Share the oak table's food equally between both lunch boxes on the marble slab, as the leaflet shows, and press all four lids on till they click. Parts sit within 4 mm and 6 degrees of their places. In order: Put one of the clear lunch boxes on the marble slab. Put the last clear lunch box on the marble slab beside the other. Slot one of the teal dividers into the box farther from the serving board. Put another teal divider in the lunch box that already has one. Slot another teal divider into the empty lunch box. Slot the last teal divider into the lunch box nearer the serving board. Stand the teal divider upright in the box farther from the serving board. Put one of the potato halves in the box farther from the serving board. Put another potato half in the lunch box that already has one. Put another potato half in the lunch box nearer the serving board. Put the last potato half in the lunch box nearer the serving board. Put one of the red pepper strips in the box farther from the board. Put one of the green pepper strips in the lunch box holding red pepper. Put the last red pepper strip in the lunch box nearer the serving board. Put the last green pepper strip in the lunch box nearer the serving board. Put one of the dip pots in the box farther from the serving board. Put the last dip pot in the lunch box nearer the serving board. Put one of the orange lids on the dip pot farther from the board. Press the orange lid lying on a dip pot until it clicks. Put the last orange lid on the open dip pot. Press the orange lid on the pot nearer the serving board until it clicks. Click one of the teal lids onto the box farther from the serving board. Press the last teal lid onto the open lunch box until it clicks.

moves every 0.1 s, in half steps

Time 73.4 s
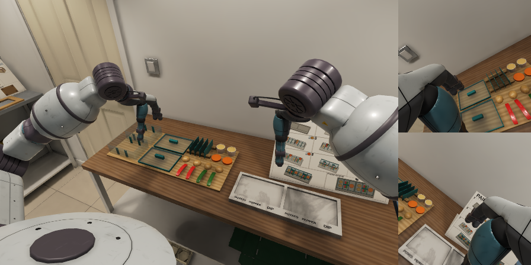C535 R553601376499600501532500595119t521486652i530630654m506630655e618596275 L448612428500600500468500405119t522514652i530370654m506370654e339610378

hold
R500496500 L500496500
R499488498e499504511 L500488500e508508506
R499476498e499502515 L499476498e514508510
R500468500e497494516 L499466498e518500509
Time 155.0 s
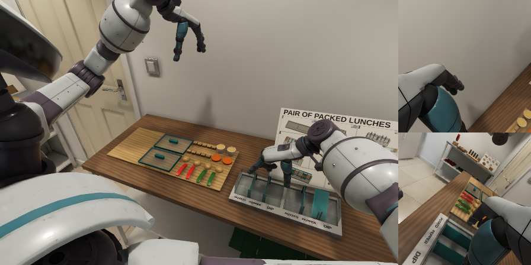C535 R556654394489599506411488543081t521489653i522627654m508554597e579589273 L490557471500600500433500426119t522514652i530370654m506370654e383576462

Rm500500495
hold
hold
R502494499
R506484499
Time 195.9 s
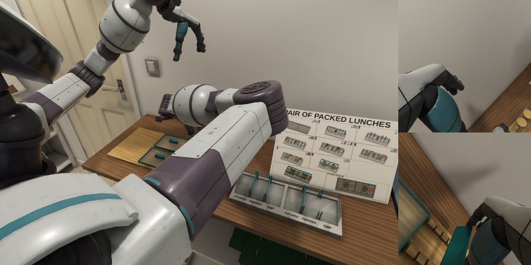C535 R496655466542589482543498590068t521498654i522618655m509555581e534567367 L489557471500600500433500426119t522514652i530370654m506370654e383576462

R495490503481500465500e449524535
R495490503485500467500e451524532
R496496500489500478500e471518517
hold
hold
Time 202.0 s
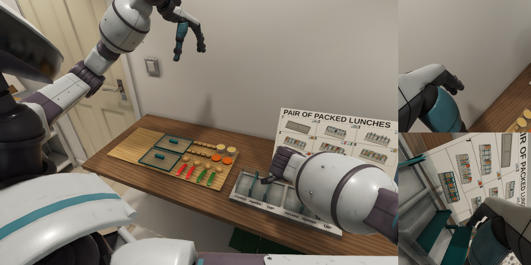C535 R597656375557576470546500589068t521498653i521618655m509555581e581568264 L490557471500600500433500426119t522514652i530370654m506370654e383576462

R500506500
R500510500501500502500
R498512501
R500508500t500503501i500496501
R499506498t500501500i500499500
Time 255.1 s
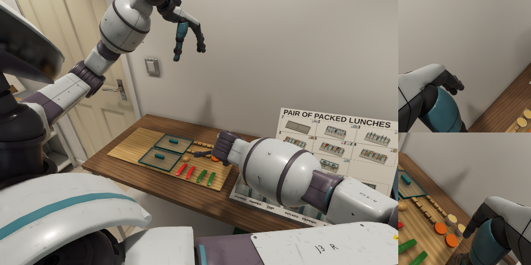C535 R517650423509597524511475596021t521529653i522587655m508555593e578586291 L490557471500600500433500426119t522514652i530370654m506370654e383576462

R406500561490484503500e478492607
R407498563489480504500e473482607
R407500563486474504500e469472607
R410498563483470503500e463464606
R411506562481468504500e456464606
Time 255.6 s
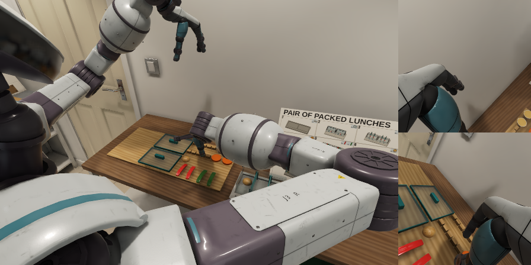C535 R495650437504599515495485599021t521529653i522587655m508555593e570580320 L490557471500600500433500426119t522514652i530370654m506370654e383576462

R416516558480470502500e450470603
R429532549483474503500e452488587
R445548537488480503500e458508567
R470562520494488501500e473528540
R489560509498494501500e484534516
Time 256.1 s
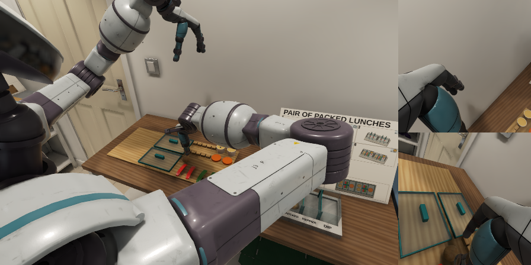C535 R475660449500600500471500596021t521529653i522587655m508555593e559579341 L489558471500600500433500426119t522514652i530370654m506370654e383576462

R500540500
hold
R500500500
hold
hold
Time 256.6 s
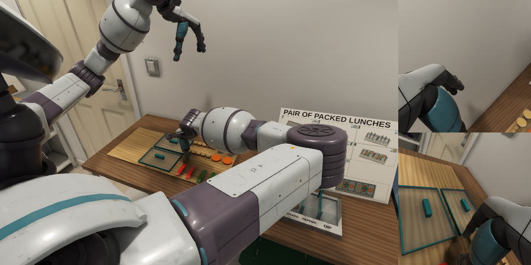C535 R475665449500600500471500596021t521529653i522587655m508555593e558582341 L489557471500600500433500426119t522514652i530370654m506370654e383576462

hold
R502514499
R500528500
R500534500
R501528502t500503500i500497500
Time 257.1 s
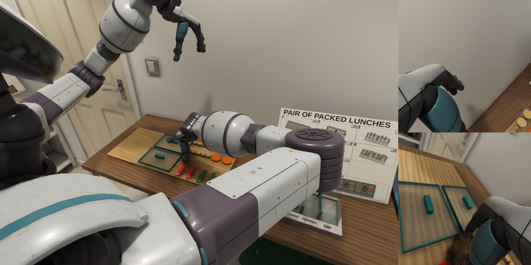C535 R475669449500600500471500596021t521529653i522587655m508555593e558585341 L490557471500600500433500426119t522514652i530370654m506370654e383576462

R500518500t500506500i500494500
R500508500
Rt500505500i501494500
R500502500499500498500t500501500i500497500
Rt500504499i501494499m500500498
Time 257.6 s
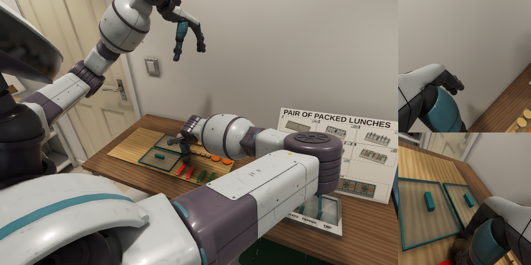C535 R475672450500600500471500596014t521534654i523582655m508555593e557587341 L489557471500600500433500426119t522514652i530370654m506370654e383576462

R502502499500502500500t500505498i501493498m500499496
R511502496500510500500t500507498i501492498
R523502491500512500500m500500496
R525502487500488500500t501507499m500500496e513480487
R525502487499464498500m500500496
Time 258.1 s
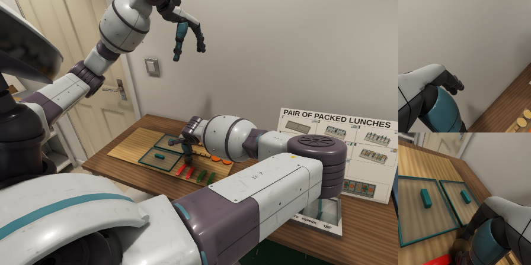C535 R478672448500600500472500596012t521535653i523580655m509554588e559586339 L489557471500600500433500426119t522514652i530370654m506370654e383576462

R543500482499470498500m500500497
R562500472498492501500
R575502462499512503500e537494438
R580500459500522500500
R582500458500528500500
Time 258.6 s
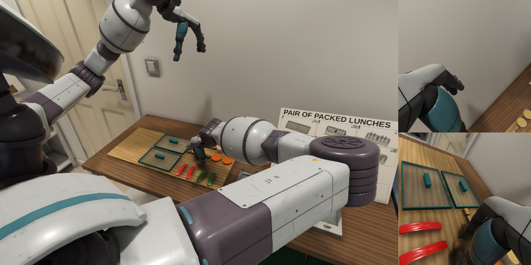C535 R494672440500600500467500594012t521535653i523580655m509554585e567581327 L490557471500600500433500426119t522514652i530370654m506370654e383576462

R580502459500530500500
R580502459500530500500e527504432
R578500458499530498500
R566500454499532498500
R546502444500534500500
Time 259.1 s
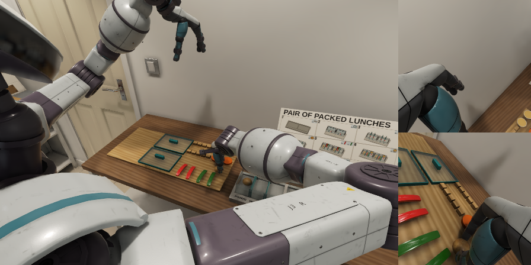C535 R514672429500600500495500600012t522535653i523580655m509554585e574584308 L489557471500600500433500426119t522514652i530370654m506370654e383576462

R513502436500538500500
R482502431499540498500e506528464
R464502428499542498500e501528478
R462502429499540498500e498530485
R466502436499536498500e497530490
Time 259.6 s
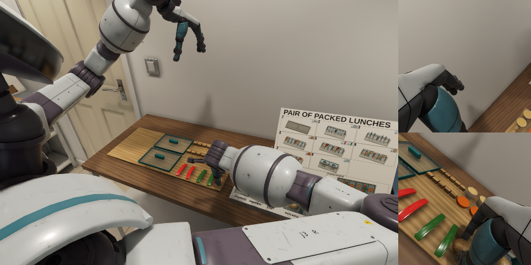C535 R512672411500600501531499595012t521535653i523580655m509554585e576592297 L489557471500600500433500426119t522514652i530370654m506370654e383576462

R473502446501530497500t501505499i501495499e494528494
R481504465512518493500t500502500i500498500e495530487
R489508481527506486500t500499500i500501500e495538475
R490512487534500482500e493546469
R491512489534500482500t500501500i500498500e491548470
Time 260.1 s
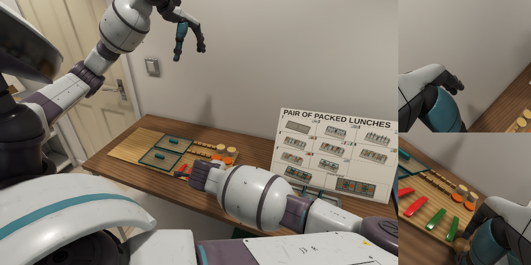C535 R508672403508598517543481588014t521534653i523583655m509554585e575601291 L489558471500600500433500426119t522514652i530370654m506370654e383576462

R494508494522500489500t500501500i500498500e493532481
R496506498509498495500t500499500i500500499
Rt501496500i500502499
Rt501495500
hold
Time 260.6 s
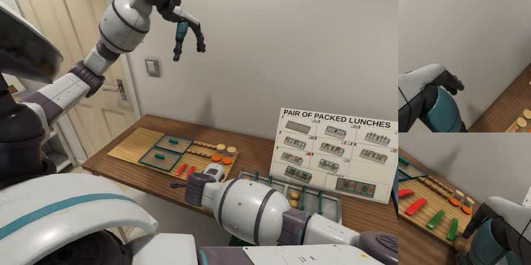C535 R508673403513596526542470586017t521532653i523585655m509554585e574605288 L489557471500600500433500426119t522514652i530370654m506370654e383576462

R498502501500500500500t500501500i500498500m500500508
Rt500504500i500495500
hold
Rt500499500i500499500
Rt501502500i501496499
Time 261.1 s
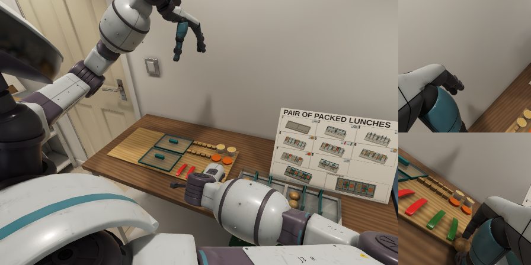C535 R508673403513596527542470586015t521533653i523584655m509554592e574605289 L489557471500600500433500426119t522514652i530370654m506370654e383576462

Rt501506499i501492498m500500497
Rt501509498i501490498m500499496
hold
Rt501509498i501490498m500500496
Rm500500496
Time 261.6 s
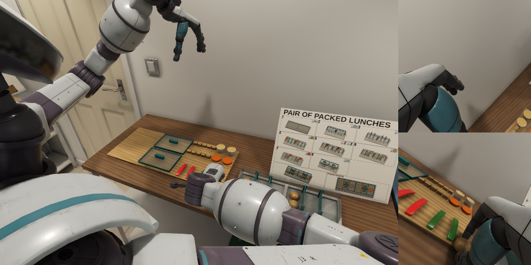C535 R507673403513596526542470586013t521534653i523582655m509554588e574605289 L489557471500600500433500426119t522514652i530370654m506370654e383576462

Rm500500496
R500496500m500500496
R503466501
R505430501498502501500m500500496e512458504
R517404501488506503500e517432513
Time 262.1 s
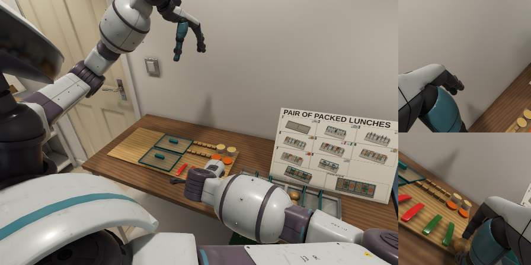C535 R508666403513596526542471586013t521534653i523582655m509554583e575601289 L490557471500600500433500426119t522514652i530370654m506370654e383576462

R533406501478512506500m500501497e516420516
R548426502472516508500e513426518
R556452504468518510500e509438518
R558474503467520511500m500501499e506452517
R560484503468522512500
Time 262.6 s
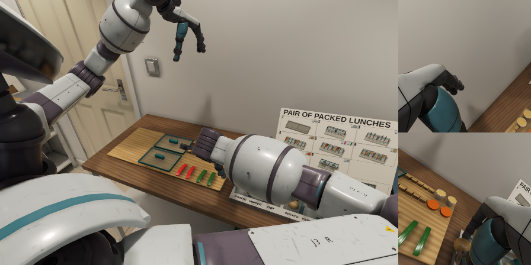C535 R520650402508600501555495583014t521534653i523582655m509555580e578584293 L489557471500600500433500426119t522514652i530370654m506370654e383576462

R559492502467522515500
R558498500467520515500
R558504503469520514500
R555518502472520515500
R542538500479516512500e497506514
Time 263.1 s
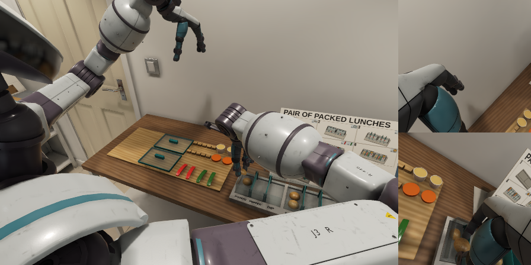C535 R534650401491596473569525568014t521534653i523582655m509556579e578581296 L489557471500600500433500426119t522514652i530370654m506370654e383576462

R528552500488510507500
R513538499494506501500
R504514500
hold
hold
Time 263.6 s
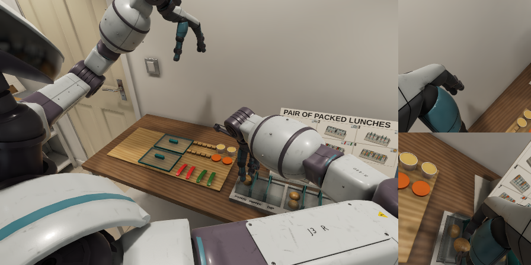C535 R538658401486594468571532563014t521534653i523582655m509556579e577583298 L490557471500600500433500426119t522514652i530370654m506370654e383576462

R499514498
R500528500
R500538500
R500534500t501507499i501493499
R499522498t500502500i500498500
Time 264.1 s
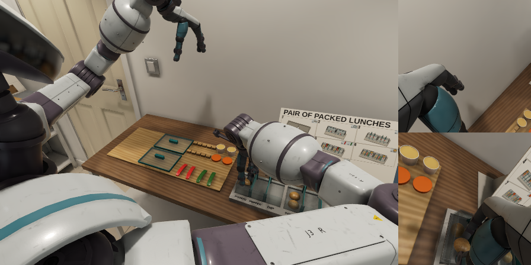C535 R538664401487594468571532563014t521534653i523582655m509556579e577587298 L490557471500600500433500426119t522514652i530370654m506370654e383576462

R500506500502498499500t500499500i500501500
hold
Rt500499500
Rt500499500i500501500
Rt500498500
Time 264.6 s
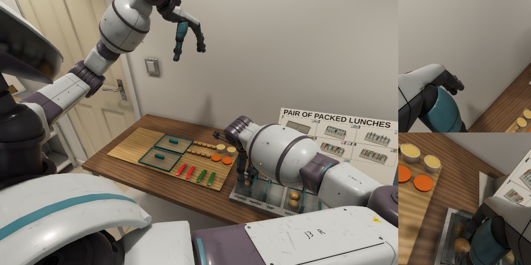C535 R538665401487594468571531564017t521532653i523584655m509556579e577587298 L489557471500600500433500426119t522514652i530370654m506370654e383576462

Ri500501500
Rt500499500m500499506
hold
R499498498
R499484498
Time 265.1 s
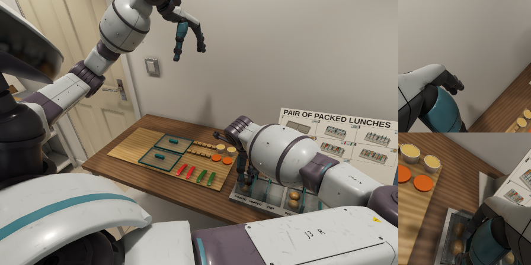C535 R538665401487594468571531564018t521531653i523585655m509555584e577587298 L490557471500600500433500426119t522514652i530370654m506370654e383576462

R500470500e503480498
R501464502e504476500
R500468500m500500503e503480501
R497482499
hold
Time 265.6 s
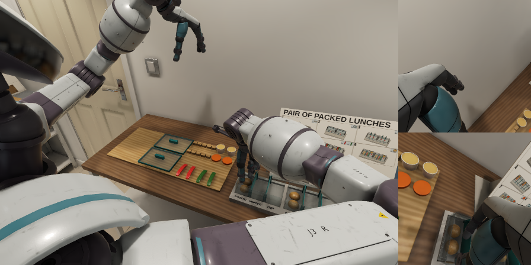C535 R537657401487594469571531564018t521531653i523585655m509554587e577583297 L489557471500600500433500426119t522514652i530370654m506370654e383576462

R500500500m500500503
hold
R498494501m500500503
R487474505503492501500m500500503
R473454514507478503500t500502500i500497500m500500503
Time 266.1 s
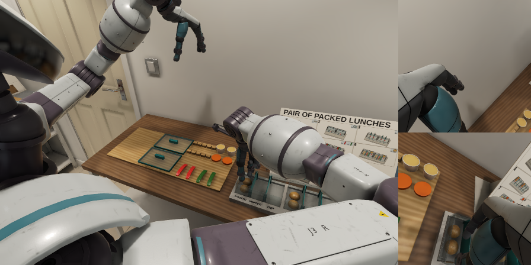C535 R536655401488594469569531565018t521531653i523585655m509554591e578582298 L490557471500600500433500426119t522514652i530370654m506370654e383576462

R453458523512462504500t500503499i500496499
R435478532515448505500t501507499i501492499m500500498e498496508
R427494537516442507500t500503500i500497500m500500501e497504511
R424498541516440511500t500499500i500501500e496512512
R426502540515440514500t500502500i500498500m499500500e494518513
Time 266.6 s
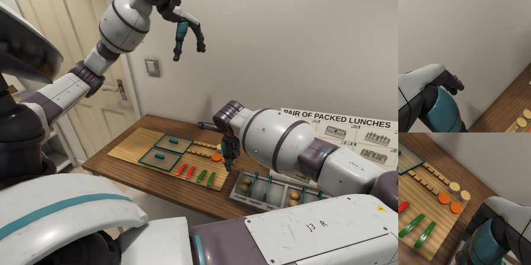C535 R520649410495597476532524592011t521535653i523580655m509554592e577581300 L489557471500600500433500426119t522514652i530370654m506370654e383576462

R428502539514442515500t500499500i500499500m499500500e494518517
R426500540512442516500i500499500e491520524
R426500540511440519500t500504499i500496499m500500499e486522532
R428500543510440520500t500499500i500501500m500500501
R425504542508442521500t500502500i500497500m501500500
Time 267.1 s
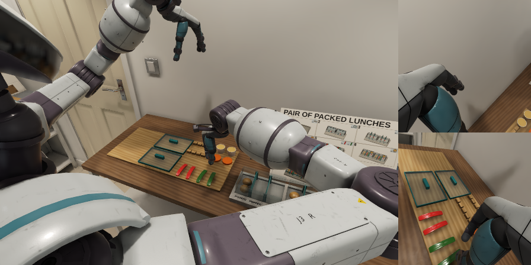C535 R503649420494598483482516597009t521537652i524577654m508554592e574586308 L490557471500600500433500426119t522514652i530370654m506370654e383576462

R426504544503442521500t501504499i501495499m500500497
R427504546502442520500t501508499i501492498
R425512545501442521500t500500501i500503501m500500501
R425522545498442520500
R437538538497450518500e442550582
